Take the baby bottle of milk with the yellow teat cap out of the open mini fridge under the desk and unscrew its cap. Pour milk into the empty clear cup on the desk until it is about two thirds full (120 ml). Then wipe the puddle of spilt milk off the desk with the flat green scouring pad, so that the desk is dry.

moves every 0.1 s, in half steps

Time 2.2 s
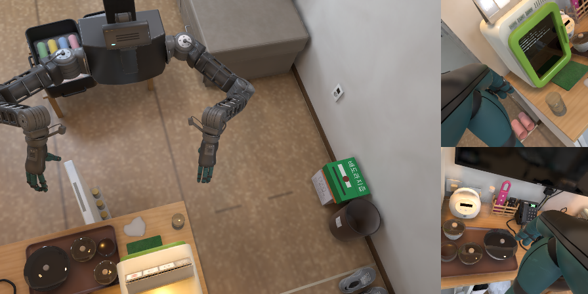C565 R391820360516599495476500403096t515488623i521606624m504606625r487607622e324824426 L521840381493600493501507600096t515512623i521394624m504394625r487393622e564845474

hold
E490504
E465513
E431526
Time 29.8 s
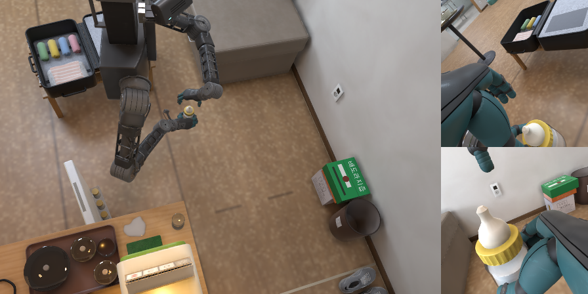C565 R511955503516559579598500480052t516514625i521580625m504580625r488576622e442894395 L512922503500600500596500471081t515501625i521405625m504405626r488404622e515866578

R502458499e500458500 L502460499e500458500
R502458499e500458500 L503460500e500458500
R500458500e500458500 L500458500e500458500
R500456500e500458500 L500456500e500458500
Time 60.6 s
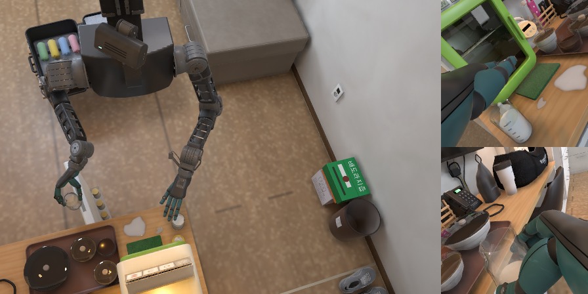C565 R390898358529561427407499462051t517513624i521579625m504580626r487574621e356874483 L495893361493597476521525594029t555396574i527356597m504347602r482355598e534883477

R491502500500502500500 L417512476504462496500e419516462
L417512476504462496500e440504451
L419512476504462496500e452498443
L419512476503462496500e455492437
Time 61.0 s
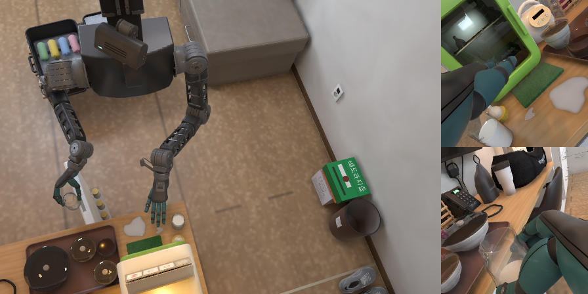C565 R389898358529561427407499463051t517513624i521579625m504580626r487574621e356874483 L478895356502598478494522597029t555396574i527356597m504347602r482355598e520885467

L420516473503464496500e456486430
L432526467503470496500e466480427
L446538458501476497500e466480436
L463554449502484499500e475478441
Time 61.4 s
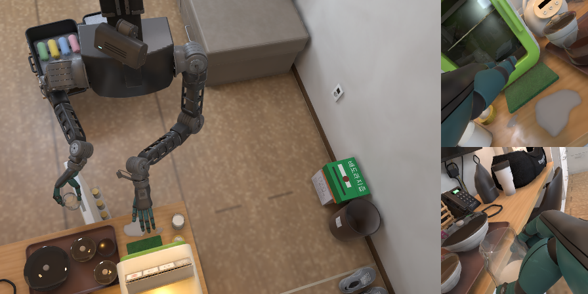C565 R389898358529561427407499463051t517513624i521579625m504580626r487574621e356874483 L464901349509598481475521594029t555396574i527356597m504347602r482355598e511881453

L473568442501492502500e497470435
L485576438500496500500e515462430
L495576440e517458431
L500568455e514464446
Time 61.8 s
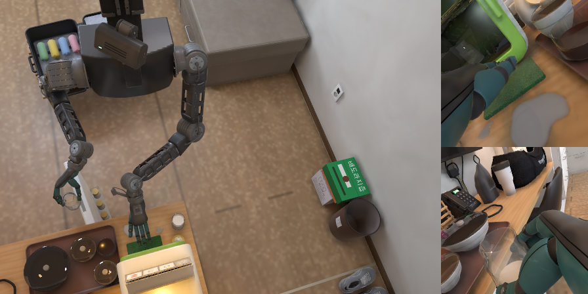C565 R389898358529561427407499463051t517513624i521579625m504580626r487574621e356874483 L461917336510598481472521594029t555396574i527356597m504347602r482355598e511874439

L503556474e510474466
L503538487501500502500e506484481
L504524494e505490487
hold
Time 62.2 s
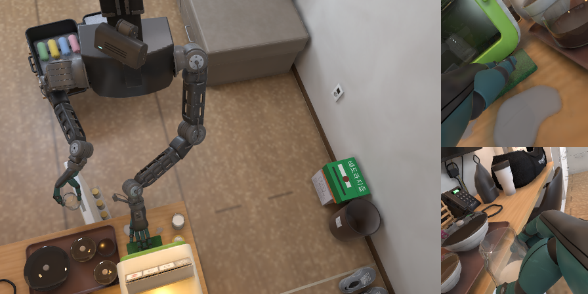C565 R389898358529561427407499463051t517513624i521579625m504580626r487574621e356874483 L461924334510598481472521594029t555396574i527356597m504347602r482355598e512869433

R500498500 L502504499
L500502500
hold
hold
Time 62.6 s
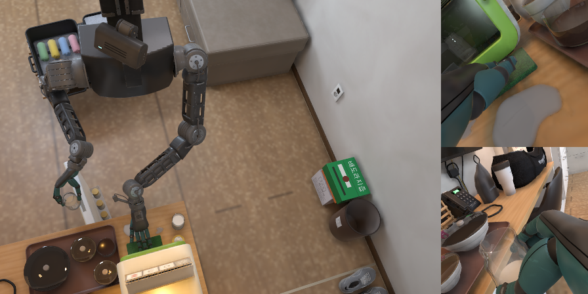C565 R389898358529562427407499463051t517513624i521579625m504580626r487574621e356874483 L461924333509598481472520594029t555396574i527356597m504347602r482355598e513869433

hold
hold
R496498497 L497498499
hold
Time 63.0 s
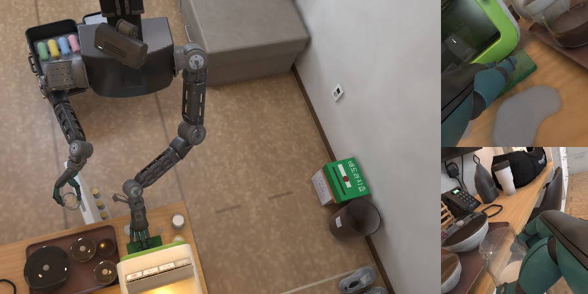C565 R389898358529561427407499463051t517513624i521579625m504580626r487574621e356874483 L461924333509598481472520594029t555396574i527356597m504347602r482355598e512869433

hold
hold
hold
L500506500
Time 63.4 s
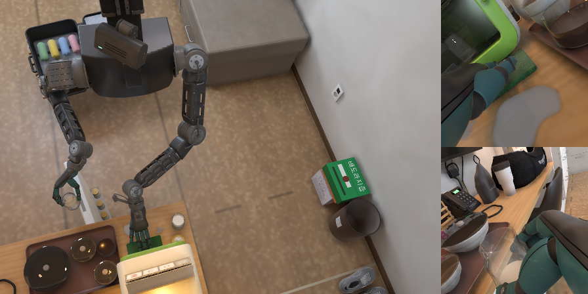C565 R389898358529561427407499463051t517513624i521579625m504580626r487574621e355874483 L461924333509598481472521594029t555396574i527356597m504347602r482355598e512869433

R500500500 L500514500
L501524502
L501528502498500501500
L501526502i500499499
